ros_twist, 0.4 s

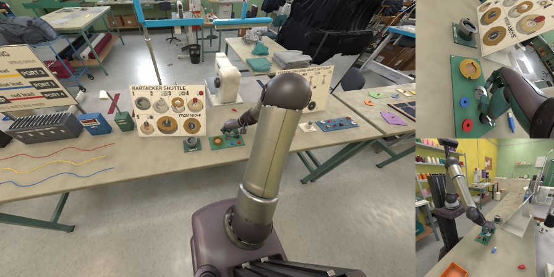R 527 -102 25, 0 0 -100, 63 78 0, 7, tips 18 31 107, 18 63 108, 6 43 74, -10 40 66, -22 39 60. Camera 17 137 675, 62 -13 -78, -21 -98 0

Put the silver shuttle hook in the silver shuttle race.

twist: {linear: {x: 0.000, y: 0.000, z: -0.026}, angular: {x: 0.00, y: 0.00, z: 0.00}}
gripper: {position: 0.008}
thumb: {thumb_x: 0.000, thumb_y: 0.000, thumb_z: 0.000}
index: {index_x: 0.000, index_y: 0.000, index_z: 0.000}
middle: {middle_x: 0.000, middle_y: 0.000, middle_z: 0.000}
ring: {ring_x: 0.000, ring_y: 0.000, ring_z: 0.000}
little: {little_x: 0.000, little_y: 0.000, little_z: 0.000}
